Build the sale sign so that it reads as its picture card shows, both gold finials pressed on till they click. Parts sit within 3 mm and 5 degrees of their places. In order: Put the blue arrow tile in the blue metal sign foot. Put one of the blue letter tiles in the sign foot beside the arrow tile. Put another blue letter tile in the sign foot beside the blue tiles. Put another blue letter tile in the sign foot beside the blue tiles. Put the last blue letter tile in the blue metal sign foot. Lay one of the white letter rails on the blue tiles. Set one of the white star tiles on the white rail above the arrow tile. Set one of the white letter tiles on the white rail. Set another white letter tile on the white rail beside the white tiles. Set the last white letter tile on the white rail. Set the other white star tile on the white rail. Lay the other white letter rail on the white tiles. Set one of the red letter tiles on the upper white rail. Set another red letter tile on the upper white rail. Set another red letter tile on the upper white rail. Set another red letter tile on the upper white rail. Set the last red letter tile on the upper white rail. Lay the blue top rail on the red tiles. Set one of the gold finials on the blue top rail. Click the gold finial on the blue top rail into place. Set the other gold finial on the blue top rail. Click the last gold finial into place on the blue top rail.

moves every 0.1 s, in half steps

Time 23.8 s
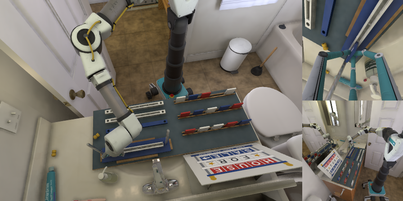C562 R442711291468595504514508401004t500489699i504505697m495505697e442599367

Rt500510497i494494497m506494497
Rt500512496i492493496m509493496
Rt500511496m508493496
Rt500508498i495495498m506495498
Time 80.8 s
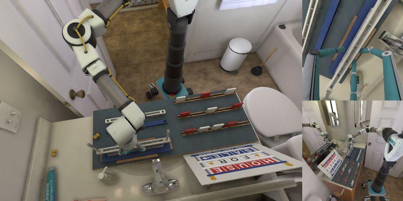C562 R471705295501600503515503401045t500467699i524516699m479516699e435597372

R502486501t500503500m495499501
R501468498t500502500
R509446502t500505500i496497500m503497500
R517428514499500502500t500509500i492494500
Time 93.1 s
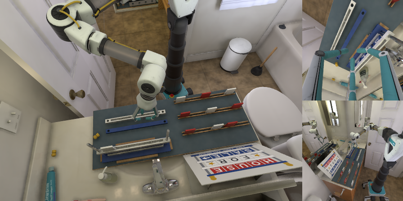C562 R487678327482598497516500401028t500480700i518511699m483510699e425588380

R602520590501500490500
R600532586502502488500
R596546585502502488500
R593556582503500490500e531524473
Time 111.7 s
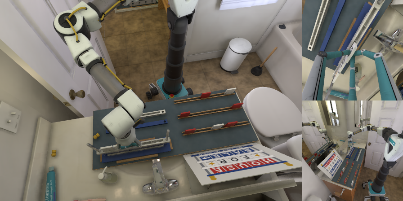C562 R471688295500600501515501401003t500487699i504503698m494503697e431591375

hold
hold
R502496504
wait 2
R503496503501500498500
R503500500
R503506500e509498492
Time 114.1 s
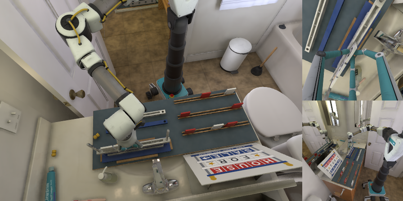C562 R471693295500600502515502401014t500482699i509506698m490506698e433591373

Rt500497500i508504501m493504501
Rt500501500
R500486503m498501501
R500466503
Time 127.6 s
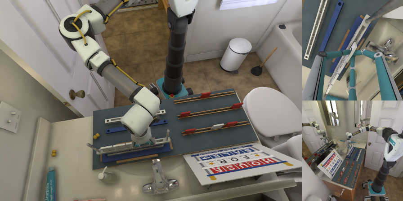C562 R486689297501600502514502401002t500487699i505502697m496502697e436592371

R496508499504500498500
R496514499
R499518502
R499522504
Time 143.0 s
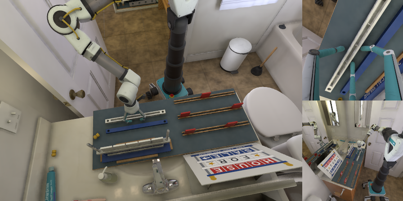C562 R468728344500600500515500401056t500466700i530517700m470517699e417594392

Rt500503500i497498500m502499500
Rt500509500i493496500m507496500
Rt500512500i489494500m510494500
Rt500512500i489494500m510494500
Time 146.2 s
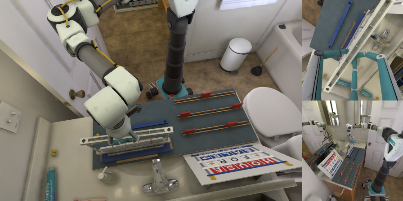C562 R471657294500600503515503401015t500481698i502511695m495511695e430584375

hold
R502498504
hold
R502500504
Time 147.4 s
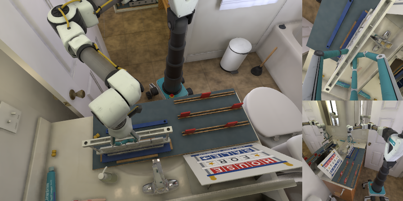C562 R471662295499600502519502402015t500481698i502511695m495511695e429585376

hold
hold
hold
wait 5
R502512504
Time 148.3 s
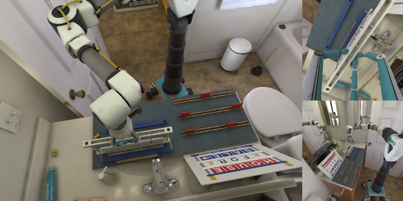C562 R471663295499600502519502402015t500481698i502511695m495511695e429586376

R502532504
R500550506
R499558504
R500562503
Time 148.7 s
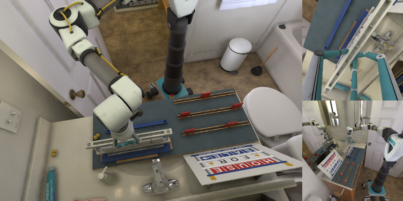C562 R471671295499600502519502402015t500481698i502511695m495511695e429588376

R502562504
R502556504
R502548504
R500538503
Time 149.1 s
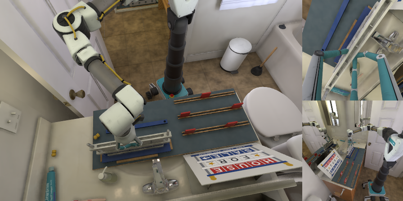C562 R471682295499600502519502402015t500481698i502511696m495511695e431591375

R502528504
R502516504
hold
hold
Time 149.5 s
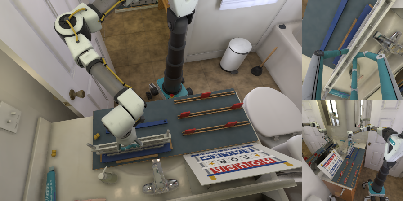C562 R471686295499600502519502402015t500481698i502511695m495511695e431592375

hold
Rt500535485i469475479m532476480
Rt500512496i489491495m511491495
Rt500499500i500500501m500500501
Rt500499500i501500500m499501500
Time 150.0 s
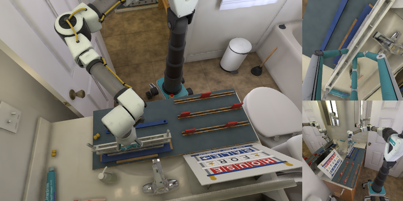C562 R471686295499600502519502402018t500479698i503512696m494512696e431592375

Rt500499500i501501500m499501500
Rt500499500i501500499m499500499
Rt500495500i507502500m493502500
Rt500488501i518504502m485503502
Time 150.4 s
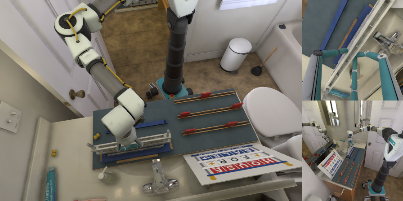C562 R471686295499600502519502402023t500476698i506514696m491513696e431592375

Rt500491501i520503503m484503503
Rt500496500i514501502m489501502
R502494501t500502500m495500501
R503478500e504492495
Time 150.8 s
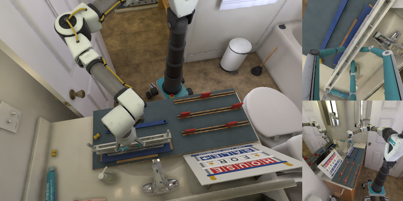C562 R471686295499600502519502402047t500468699i525516699m475515699e431592375

R504456501i499498501m501499501e502484494
R518438516t500506501i494496501m503498501
R535432535t500510500i492495500m504497500
R559448561t500505500i495497500m504497500
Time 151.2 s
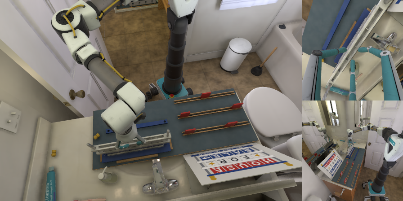C562 R474677297499600502519502402037t500475700i521512700m478513700e430589376

R577470579t500504500i497498500m505497500
R590490592t500509497i488493496m512493496
R597500593t500502500i499499500m502499500
R603510585
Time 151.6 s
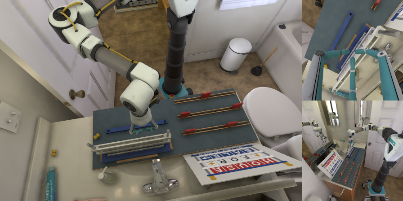C562 R488674311499600501519501402018t500483698i512507697m487508697e428588378

R608520574e525512477
R614534555501502498500e542518463
R617546542e555524455
R617554529e567532449
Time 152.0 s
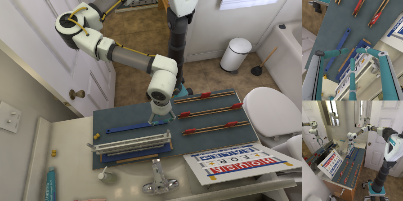C562 R508680322499600502518502402028t500479699i517510699m482510700e434591372

R618554522e573530449
R620548516498502499500
R625542514
R627538511
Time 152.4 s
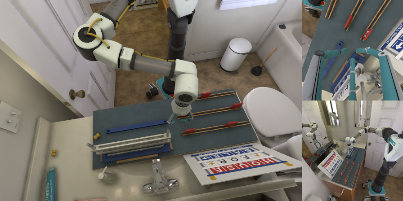C562 R529689325499600502517502401028t500479699i517510699m482510700e449597363

R628534510
R630530508
R628528510e609528467
R628528510e609526474
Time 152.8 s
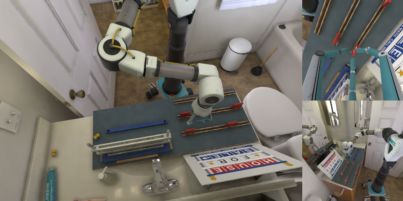C562 R552695326499600502517502401028t500479699i517510699m482510700e468603355

R630528508e611526481
R630530508498502499500e615530488
R630530508e617528495
R627530508e621526500
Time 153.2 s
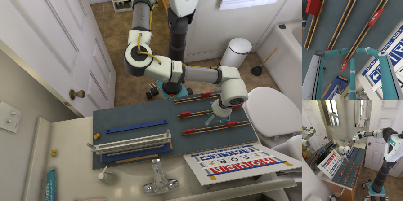C562 R575701327499600502516502401028t500479699i517510699m482510700e490608352

R627530508497500500500e624524509
R627530508e628522517
R624528509
R604522507
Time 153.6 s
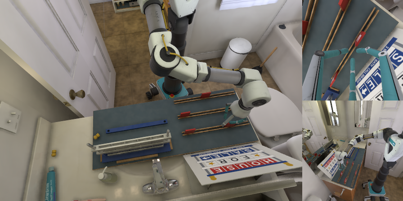C562 R597707327499600501516502401028t500479699i517510699m482510700e513612355

R579516507497502497500
R544508504
R519502503
hold
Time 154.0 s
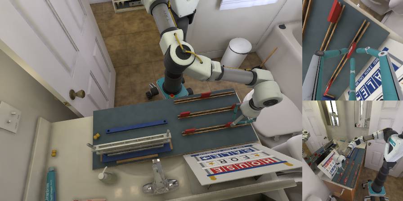C562 R608709328500600501515501401028t500479699i517510699m482510700e523614358

hold
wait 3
R500498503
hold
hold
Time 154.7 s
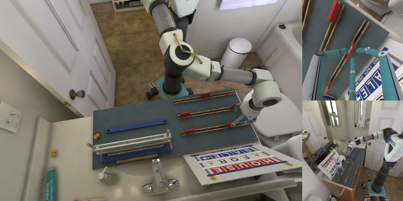C562 R608709328500600500515500401028t500479699i517510699m482510700e523614358

R499516504
R499534504
R499548504
R500546503
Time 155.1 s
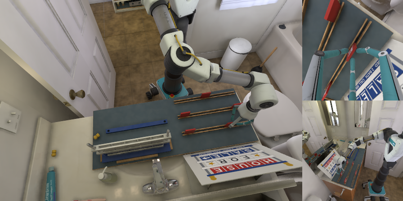C562 R607716328500600500515500401028t500479699i517510699m482510700e524617359

R500530503
hold
hold
Rt500503500i497499500m502498500
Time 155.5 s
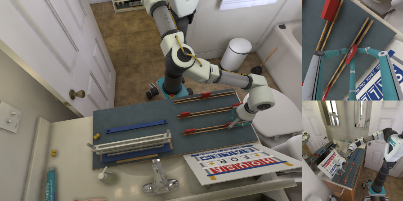C562 R607719328500600500515500401028t500479699i517510699m482510700e525619361

Rt500505500i496498500m504497500
Rt500505500i496498500m504497500
Rt500505500i496497500m505498500
Rt500505500i496498500m505498500
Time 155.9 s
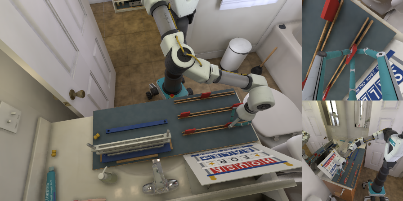C562 R607719328500600500515500401015t500486699i512507700m488507700e525619360

Rt500510497i487492495m514492495
Rt500523490i471483485m529483485
Rt500527487i469481482m531481482
R500494503t500522491i478485488m522485488
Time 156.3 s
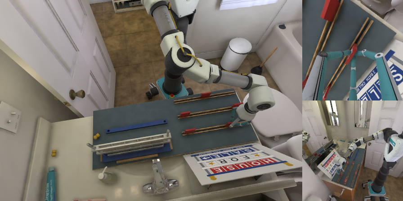C562 R607719328500600500515500401002t500490698i504505697m496505697e525619360

R500474503t500520492i479484489m520485489
R497448503t500521492i478483488m522483488e490470484
R476420500i477484488m522484488
R448408500
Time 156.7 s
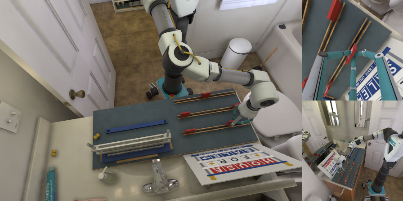C562 R605709328500600500515500401002t500490698i504505697m496505697e522615358

R413418500502500501500t500520492i478485489m521485489
R388440499i479485489
R372458499t500519492i480485489m520486489e372474480
R368466498i480486490m519486490e371472488
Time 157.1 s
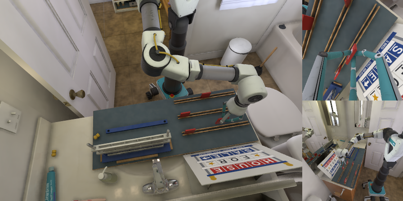C562 R585699327500600500515500401002t500490698i504505697m496505697e501609353

R368468498t500518493i481486490
R368468498
R369468499
R369468499
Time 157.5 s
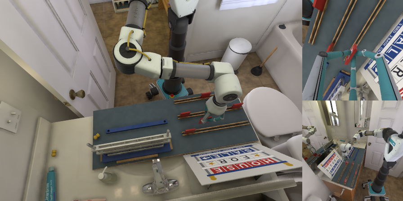C562 R562694326500600500516500401003t500490698i504505697m496505697e478604353

R368468498
R368470498e385468533
R368468498e387466540
R371466497502500501500e393468545
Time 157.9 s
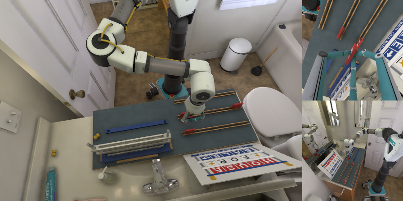C562 R538689325500600500516500401003t500490698i504505697m496505697e457599359

R372458496e400466549
R375450493
R382438491502500501500
R386430489
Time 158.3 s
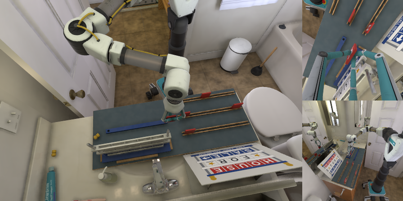C562 R516680323500600501516501401003t500490698i504505697m496505697e440593368

R388426483
R388428478
R384442469
R382456460
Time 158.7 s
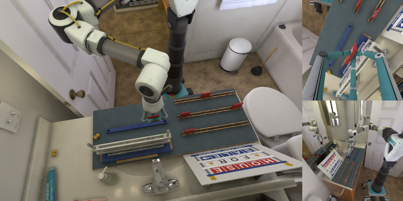C562 R495668319500600501516501401003t500490698i504505697m496505697e428588378

R381474451
R381486443
R382494438502500501500
R382496438
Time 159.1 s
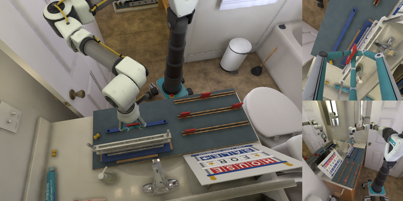C562 R474666308500600502516502401003t500490698i504505697m496505697e423586383

R382496438e497492500
R382496438
R382494438
R388498444
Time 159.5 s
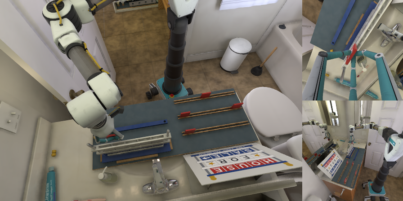C562 R452666297500600503516503401003t500490698i504505697m496505697e423585383

R410510455
R438520471
R469518487
R488508498
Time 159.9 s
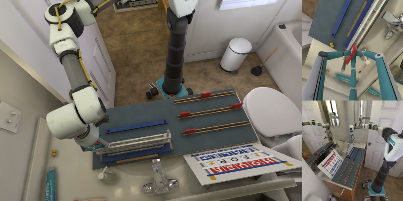C562 R442670291500600502516502401003t500490698i504505697m496505697e425586381

hold
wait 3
R503496503
hold
R505494504
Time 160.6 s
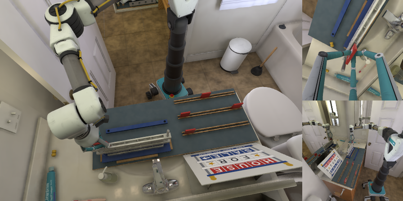C562 R442670291499600502516502401003t500490698i504505697m496505697e425586381

hold
hold
hold
R500498506502502501500
R500502506
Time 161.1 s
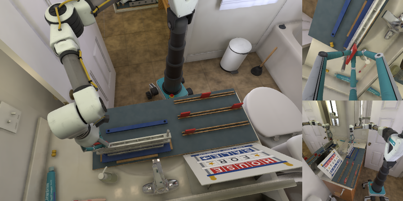C562 R442669291499600502515502401003t500490698i504505697m496505697e425586381

R500510506503502500500
R502516504
R502520504500502500500
R502520504
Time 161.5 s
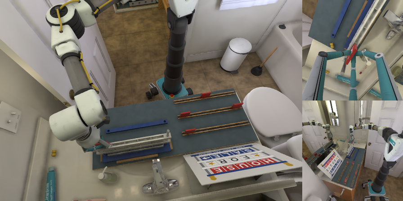C562 R442672291500600504514504401003t500490698i504505697m496505697e426587380

R500514506
hold
hold
hold
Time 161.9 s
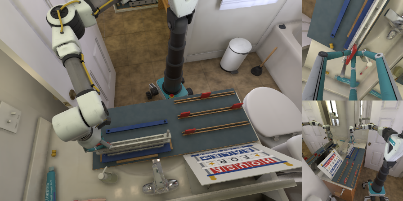C562 R442675291499600503514503401003t500490698i504505697m496505697e426588380

Rt500509497i490493496m510493496
Rt500499500i500500501m500500501
Ri501500500m499500500
Rt500499500i501501500m499501500
Rt500499500i501501499m498501499
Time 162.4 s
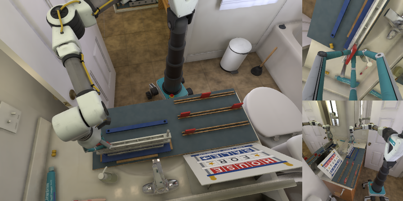C562 R442675291499600503514503401007t500487698i506507698m494507698e426588380

Rt500498500i502501500
Rt500493500i508503500m491503500
Rt500493501i509503502m490503502
Rt500496501i508502502
